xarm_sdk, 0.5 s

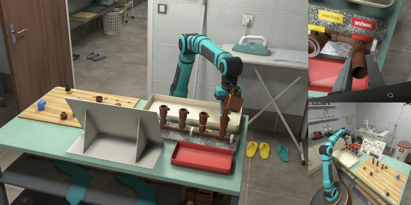R 440 664 1038, 0 0 -100, -80 60 0, 24. Base. Camera 1665 1472 1811, -61 -65 -46, -73 68 2
arm.set_servo_cartesian([439.9, 663.6, 1038.1, -180.0, -0.2, -127.0])
arm.set_gripper_position(185)
base.move(0.0, 0.0, 0.0)

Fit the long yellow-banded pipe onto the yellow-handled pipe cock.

arm.set_servo_cartesian([439.6, 663.7, 1044.0, -179.9, -0.2, -127.0])
arm.set_gripper_position(308)
base.move(0.0, 0.1, 0.0)
